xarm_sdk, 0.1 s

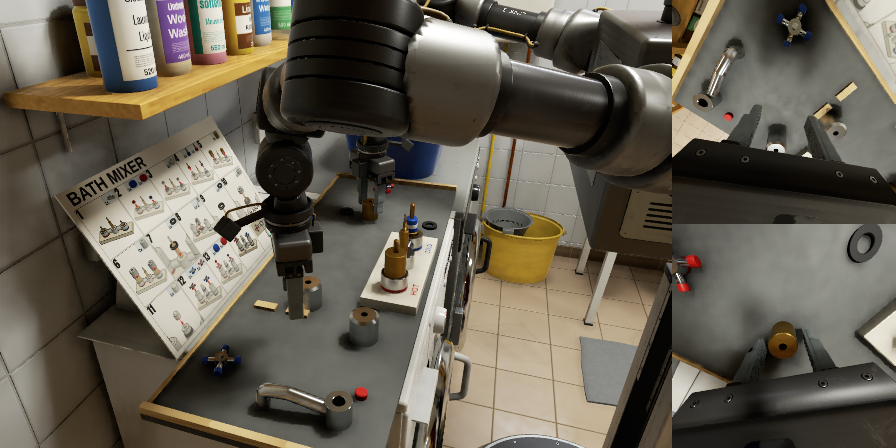R 526 -201 900, 0 0 -100, -77 64 0, 52. L 523 276 968, 0 0 -100, 49 -87 0, 61. Base. Camera 275 831 1407, 27 -84 -47, -95 -31 -1
right.set_servo_cartesian([526.0, -200.9, 900.1, -179.8, 0.0, -129.5])
right.set_gripper_position(399)
left.set_servo_cartesian([523.4, 276.4, 967.8, 180.0, 0.0, 29.6])
left.set_gripper_position(470)
base.move(0.0, 0.0, 0.0)

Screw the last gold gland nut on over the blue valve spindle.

right.set_servo_cartesian([526.0, -200.9, 891.9, -179.8, 0.1, -129.5])
left.set_servo_cartesian([533.4, 222.7, 956.6, 180.0, -0.1, 29.6])
